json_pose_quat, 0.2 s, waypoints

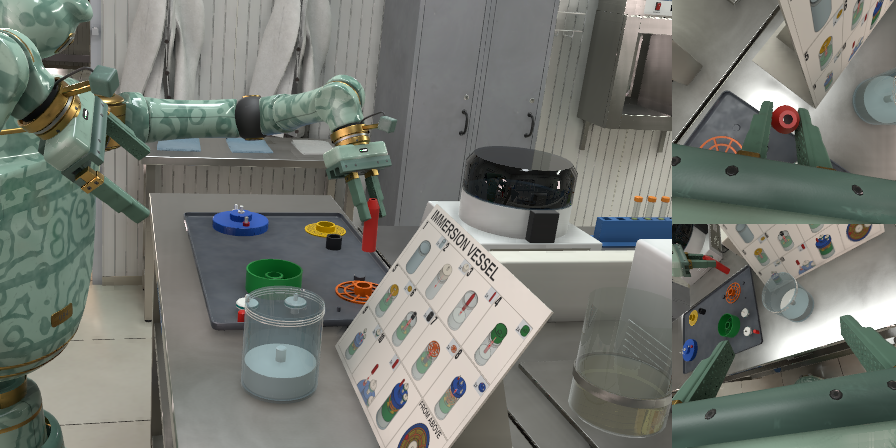R 419 -226 1241, 48 59 -66, 44 -80 -40, 110. L 614 239 1101, 44 -30 -84, -59 -81 -2, 24. Base. Camera 900 -1082 1522, -24 92 -31, 96 28 9
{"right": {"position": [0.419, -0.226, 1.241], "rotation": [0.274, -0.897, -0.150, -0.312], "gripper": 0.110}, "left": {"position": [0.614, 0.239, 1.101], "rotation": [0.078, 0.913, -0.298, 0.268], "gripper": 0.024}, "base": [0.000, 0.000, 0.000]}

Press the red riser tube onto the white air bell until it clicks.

{"left": {"position": [0.602, 0.189, 1.114], "rotation": [0.092, 0.901, -0.333, 0.262], "gripper": 0.000}}
